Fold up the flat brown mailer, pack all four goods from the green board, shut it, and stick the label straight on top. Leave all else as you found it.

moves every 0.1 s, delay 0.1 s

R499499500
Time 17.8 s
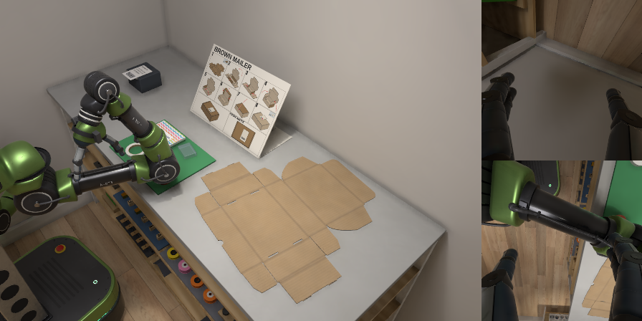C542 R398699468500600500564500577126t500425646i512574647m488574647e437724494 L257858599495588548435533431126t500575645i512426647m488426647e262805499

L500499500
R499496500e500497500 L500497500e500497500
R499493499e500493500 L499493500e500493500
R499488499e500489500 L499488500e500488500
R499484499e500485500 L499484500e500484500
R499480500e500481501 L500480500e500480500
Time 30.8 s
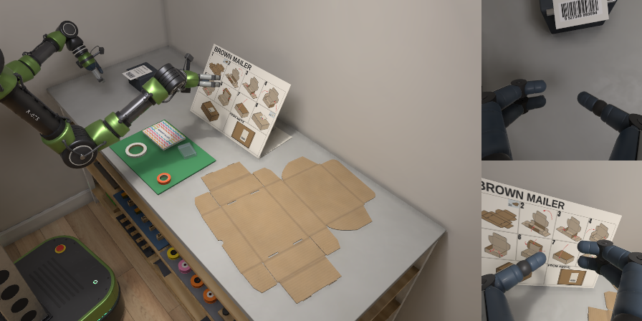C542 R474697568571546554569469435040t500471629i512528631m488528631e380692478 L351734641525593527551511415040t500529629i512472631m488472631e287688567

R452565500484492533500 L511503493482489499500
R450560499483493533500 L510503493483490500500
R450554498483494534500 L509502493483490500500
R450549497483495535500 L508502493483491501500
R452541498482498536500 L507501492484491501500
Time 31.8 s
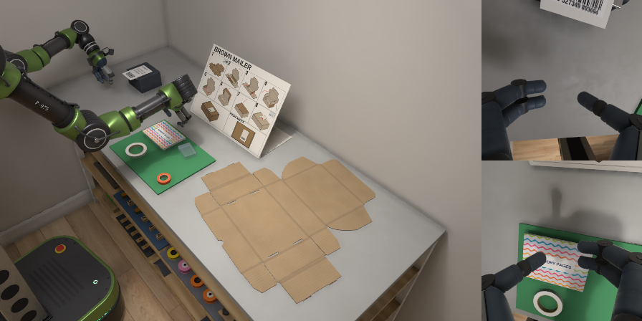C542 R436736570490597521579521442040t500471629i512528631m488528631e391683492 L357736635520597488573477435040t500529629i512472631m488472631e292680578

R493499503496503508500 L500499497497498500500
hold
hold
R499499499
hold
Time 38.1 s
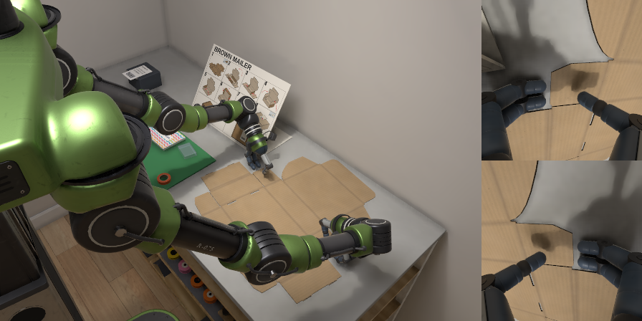C542 R570754433487597522550525417040t500471629i512528631m488528631e511676374 L520754516513597478550474417040t500529629i512472631m488472631e445670488

L498498498
hold
hold
hold
R499500500 L498500499
R498501499 L498501499
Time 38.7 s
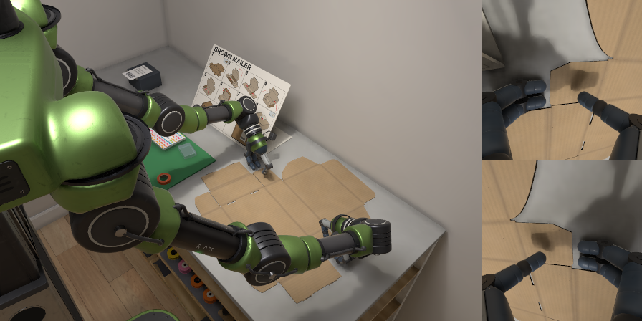C542 R570754433487597522550525417040t500471629i512528631m488528631e511676374 L520754515513597478550474417040t500529629i512472631m488472631e444670488

hold
L499500499
R499500500
hold
R499499500
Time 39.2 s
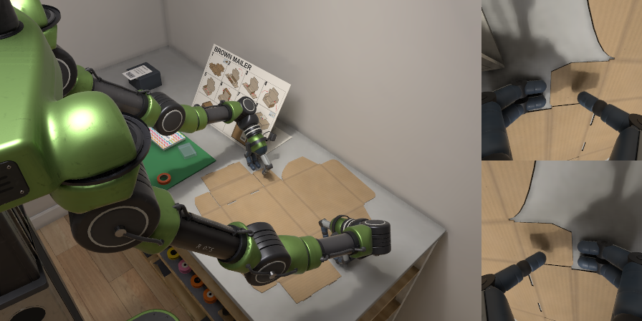C542 R570754433487597522550525417040t500471629i512528631m488528631e511676374 L520754516513597478550474417039t500529629i512473631m488472631e445670489

Li500499500
R499500499 Lm500499499
R499501499 L498501498
R499502499 L498502499i500499500
hold
Lm500500501
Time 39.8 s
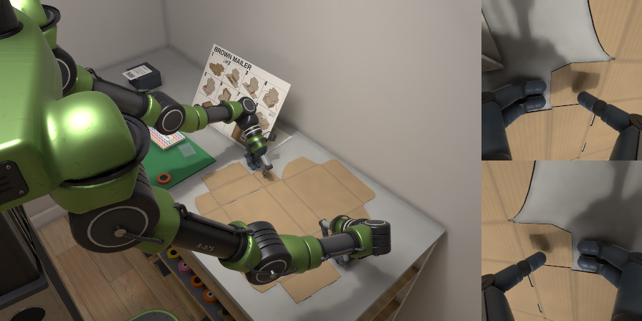C542 R570755433487597522550525417039t500471629i512527630m488527630e512675374 L520755516513597478550475417039t500529629i512473630m488472630e445669489

hold
hold
R498499501 L499498498
R497498502 L500497497m500499502
R495498505 L502496494i500498502
R494498507 L503497491i500498501
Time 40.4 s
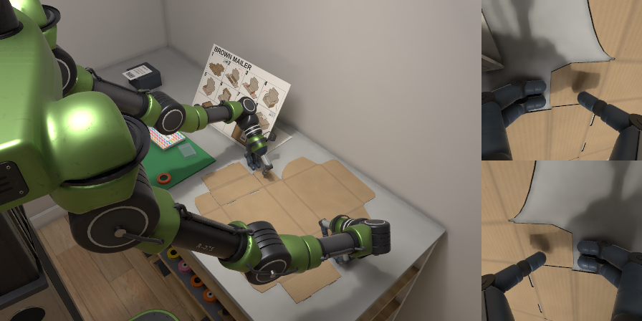C542 R570755434487597522550525417039t500471629i512528631m488528631e511676374 L520754515513597478550475417040t500529629i512472631m488472631e445670488

R494498507i500501500m500501500 L503498491i500499500
R495498505 L502498493i500500499
R497496503 L501496495i500501500
R497494502501500500500i500499500m500499500 L500494496499500499500m500501499
R498490501502500501500 L500490497498500498500m500503499
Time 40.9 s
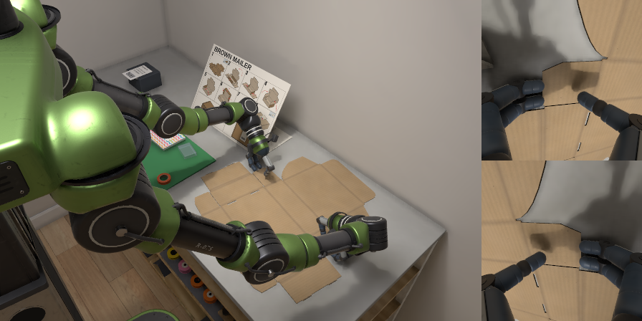C542 R569754436487597522550525417043t500471629i512531631m488531631e510676375 L521753513513597478550474417043t500529629i512469631m488469632e444671487

R498487501504500502500i500496499m500496499 L499487497496500497500i500504499m500504498
R498484502505500503500 L500484496495500497500
R496481503506499503500i500495499m500495499 L501481495495500497500i500505499m500505498
R495479505506499504500i500494499m500494499 L502479493495500497500i500506499m500506498
R494477507505499504500 L504477491495500497500i500506499
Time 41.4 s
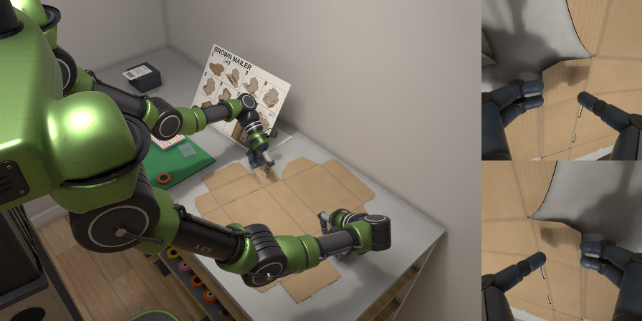C542 R568748436484595527550532419043t500471629i512531631m488531631e509677373 L522747513517595473550468419042t500529629i512470631m488469631e442673486

R492476510505500503500i500493498m500493498 L505476488495500497500i500506498
R489476514504500502500i500493498m500493498 L508476484495500497500i500506498m500506498
R486477518 L510477480i500506499
R484479521m500495500 L512479477m500505499
R482483525 L514482473m500503500
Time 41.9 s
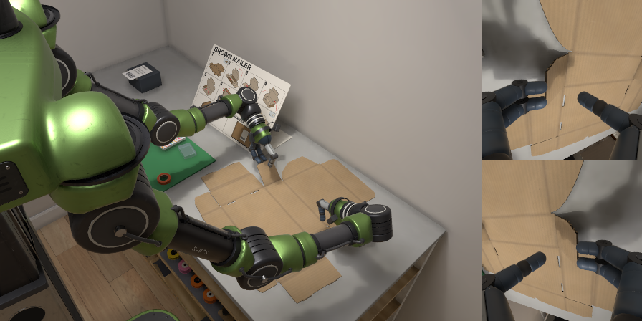C542 R565738442482593532549536421037t500471629i512525629m488525629e506679374 L525737507520593469549463421037t500529629i512475629m488475629e441676483

R480486528i500499501m500499501 L516486470i500501501m500501501
R478493531 L519493467i500499501m500499501
R477501533i500502502m500502502 L520501465i500498502m500498502
R478511533i500503502m500503502 L520510465i500497502m500497502
R479520530i500505503m500505503 L518520468i500495503m500496503
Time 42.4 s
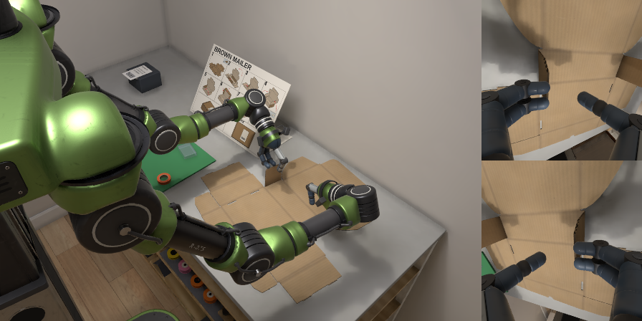C542 R558735454481593532549537421034t500471629i512522628m488522628e503680378 L533734494520593468548463421034t500529629i512478628m488478628e443678477

R484532523500500501500i500507503m500507504 L513532476i500493503m500494503
R490536516 L510536484
R493537508m500502500 L504537491m500498500
R495534502i500500499 L501534495
R497523500 L499523498
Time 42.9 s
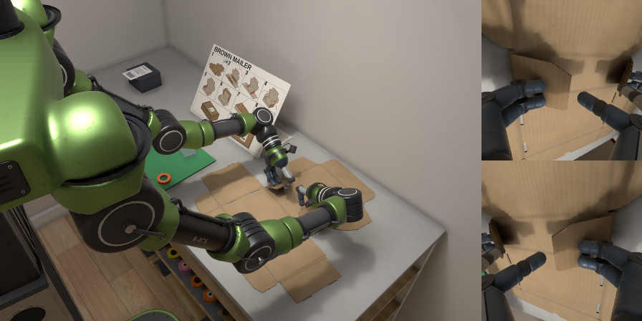C542 R553749461480593532549537421040t500471629i512528631m488528631e504677383 L537749488520593468548462421040t500529629i512472631m488472631e448675476

R499514500 L499513499m500500499
R499506500 L499505499
Rm500502500
Ri500501501 Lm500500501
Rm500503501 Li500499501
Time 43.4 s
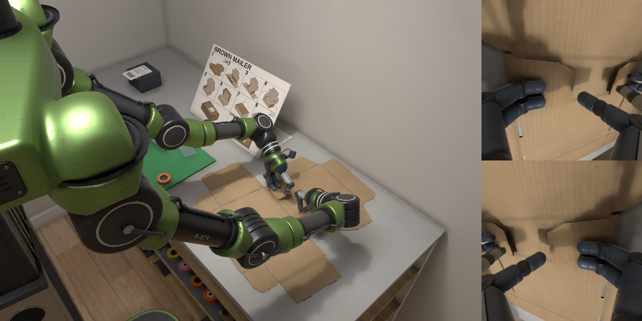C542 R553752461481593531549537421039t500471629i512527629m488527629e506676384 L537752488520593468548463421039t500529629i512473630m488473630e450673477

hold
Rm500503502
Ri500502502 Lm500499501
R499499499 L498499499
R499487498m500504502 L498487500i500498501
R501474496i500502502m500504502 L496473502
R504463490 L493463508
R507461484i500499500m500501501 L489461513
